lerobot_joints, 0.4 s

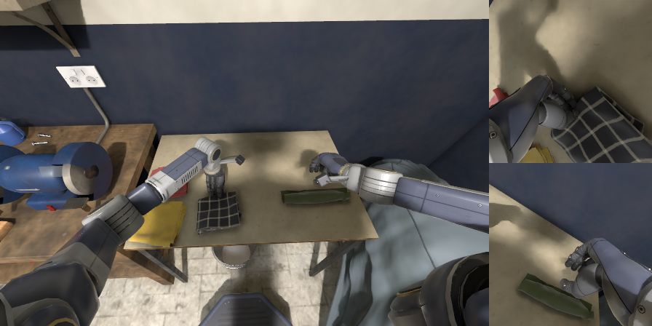R joints 76 91 -117 118 23 -34 84, 477 -257 990, 22 13 -97, 97 0 22, 24, tips 15 27 125, 21 66 126, 4 67 125, -13 66 121, -27 69 109. L joints 12 53 -68 54 46 -80 32, 524 73 825, -54 5 -84, -84 7 54, 0, tips 15 -40 124, 21 -57 124, 4 -53 127, -13 -49 121, -27 -51 109. Torso joints 648. Base. Head -3 50. Camera 111 -5 1505, 64 -3 -77, -5 -100 0
{"right_j1.pos": 76.2, "right_j2.pos": 90.9, "right_j3.pos": -117.1, "right_j4.pos": 118.1, "right_j5.pos": 22.6, "right_j6.pos": -34.2, "right_j7.pos": 84.3, "right_grip.pos": 25, "right_thumb_x.pos": 15.1, "right_thumb_y.pos": 27.4, "right_thumb_z.pos": 124.5, "right_index_x.pos": 21.0, "right_index_y.pos": 66.2, "right_index_z.pos": 125.6, "right_middle_x.pos": 3.9, "right_middle_y.pos": 66.7, "right_middle_z.pos": 125.0, "right_ring_x.pos": -12.8, "right_ring_y.pos": 66.4, "right_ring_z.pos": 121.1, "right_little_x.pos": -27.5, "right_little_y.pos": 69.2, "right_little_z.pos": 109.5, "left_j1.pos": 12.2, "left_j2.pos": 53.4, "left_j3.pos": -68.2, "left_j4.pos": 53.5, "left_j5.pos": 46.4, "left_j6.pos": -79.6, "left_j7.pos": 32.0, "left_grip.pos": 0, "left_thumb_x.pos": 15.5, "left_thumb_y.pos": -40.0, "left_thumb_z.pos": 123.9, "left_index_x.pos": 21.1, "left_index_y.pos": -56.7, "left_index_z.pos": 124.0, "left_middle_x.pos": 4.4, "left_middle_y.pos": -53.0, "left_middle_z.pos": 126.9, "left_ring_x.pos": -12.9, "left_ring_y.pos": -49.5, "left_ring_z.pos": 121.4, "left_little_x.pos": -27.2, "left_little_y.pos": -51.4, "left_little_z.pos": 109.3, "t1.pos": 647.9, "forward.pos": 0.0, "left.pos": 0.0, "turn_left.pos": 0.0, "pan.pos": -3.1, "tilt.pos": 49.9}

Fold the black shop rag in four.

{"right_j1.pos": 76.2, "right_j2.pos": 90.9, "right_j3.pos": -117.1, "right_j4.pos": 118.1, "right_j5.pos": 22.6, "right_j6.pos": -34.2, "right_j7.pos": 84.3, "right_grip.pos": 25, "right_thumb_x.pos": 15.0, "right_thumb_y.pos": 27.1, "right_thumb_z.pos": 124.0, "right_index_x.pos": 21.1, "right_index_y.pos": 66.7, "right_index_z.pos": 125.7, "right_middle_x.pos": 4.0, "right_middle_y.pos": 67.4, "right_middle_z.pos": 125.1, "right_ring_x.pos": -12.8, "right_ring_y.pos": 66.5, "right_ring_z.pos": 121.1, "right_little_x.pos": -27.4, "right_little_y.pos": 69.2, "right_little_z.pos": 109.5, "left_j1.pos": 11.8, "left_j2.pos": 53.7, "left_j3.pos": -68.0, "left_j4.pos": 52.8, "left_j5.pos": 46.8, "left_j6.pos": -79.9, "left_j7.pos": 31.6, "left_grip.pos": 31, "left_thumb_x.pos": 14.6, "left_thumb_y.pos": -23.5, "left_thumb_z.pos": 124.3, "left_index_x.pos": 20.8, "left_index_y.pos": -69.7, "left_index_z.pos": 125.7, "left_middle_x.pos": 3.8, "left_middle_y.pos": -69.7, "left_middle_z.pos": 125.5, "left_ring_x.pos": -12.9, "left_ring_y.pos": -66.4, "left_ring_z.pos": 122.0, "left_little_x.pos": -28.1, "left_little_y.pos": -67.1, "left_little_z.pos": 109.3, "t1.pos": 647.9, "forward.pos": -0.1, "left.pos": 0.2, "turn_left.pos": 0.0, "pan.pos": -3.1, "tilt.pos": 49.9}
